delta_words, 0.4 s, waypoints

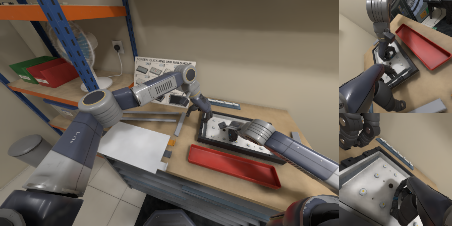R 319 499 355, 3 100 6, 32 -7 95, 1, tips 17 35 106, 19 58 108, 7 43 65, -10 41 58, -21 40 53. L 135 403 401, -12 98 18, -95 -17 26, 70, tips 14 -4 125, 23 -89 125, 6 -89 125, -10 -40 66, -22 -39 60. Base. Camera 512, 0 68 73, 100 0 0

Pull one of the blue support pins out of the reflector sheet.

R up 10 tipaway 0 close 1t501510495i501491495m500501497r500501499l500500499 L up 1 near 1t500500500i500500500m500500500r500500500l500500500 B500500500
